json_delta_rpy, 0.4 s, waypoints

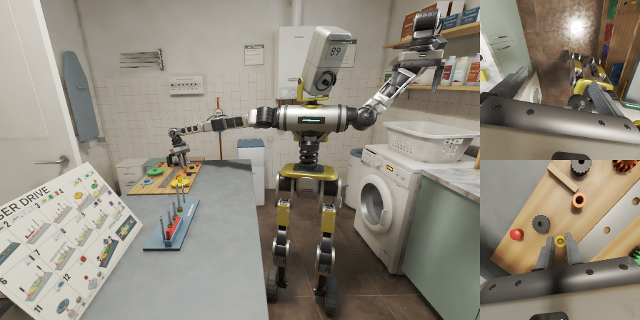R 31 -733 33, 11 27 -96, 93 -37 0, 20. L 229 332 466, 0 0 -100, 0 -100 0, 110. Base. Camera 1208 17 507, -90 -30 -32, -30 95 -3

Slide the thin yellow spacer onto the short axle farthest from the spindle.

{"right": {"position": {"x": 12.3, "y": 6.3, "z": 68.0}, "rotation": {"roll": -0.1, "pitch": 0.0, "yaw": -6.7}, "grip": 0.00}, "left": {"position": {"x": 0.0, "y": 0.1, "z": 0.0}}}
